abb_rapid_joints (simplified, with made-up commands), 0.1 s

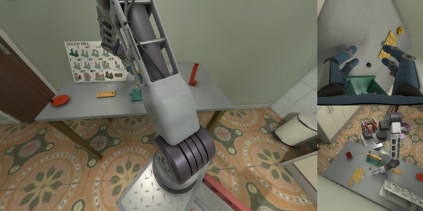R joints 20 37 92 -47 52 114, 863 -351 96, -7 -59 -80, -20 -78 59, 60, tips 18 -38 146, 18 38 147, -18 38 147, -18 -38 147. Torso joints 308. Base. Head -51 47. Camera 291 128 480, 43 -53 -73, -78 -62 0
MoveAbsJ [19.6,36.8,92.3,-47.2,52.3,114.0], v10, fine, tool0;
g_MoveTo 60.2;
Set_thumb [18.2,-38.2,146.5];
Set_index [18.4,38.0,146.8];
Set_middle [-18.4,38.2,146.6];
Set_ring [-18.4,-38.1,146.6];
Set_torso [307.9];
Set_base [0.0,0.0,0.0];
Set_head [-51.4,46.8];

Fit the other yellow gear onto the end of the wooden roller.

MoveAbsJ [25.6,36.3,92.9,-50.5,39.6,131.8], v400, fine, tool0;
g_MoveTo 60.0;
Set_thumb [18.2,-38.3,146.5];
Set_index [18.4,38.0,146.1];
Set_middle [-18.4,37.9,146.6];
Set_ring [-18.4,-37.8,146.5];
Set_head [-51.3,46.8];
